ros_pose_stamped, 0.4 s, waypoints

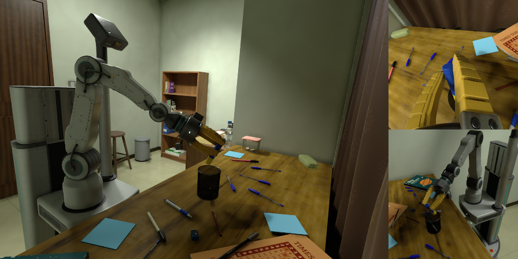R 491 265 189, 75 46 -47, 52 -85 1, 30. Camera 814 -390 403, -54 82 -21, 83 56 5
pose: {position: {x: 0.4910, y: 0.2651, z: 0.1893}, orientation: {x: -0.825, y: -0.235, z: -0.495, w: 0.137}}
gripper: {position: 0.0297}

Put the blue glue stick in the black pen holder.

pose: {position: {x: 0.4833, y: 0.2605, z: 0.1565}, orientation: {x: -0.825, y: -0.236, z: -0.496, w: 0.137}}
gripper: {position: 0.0250}
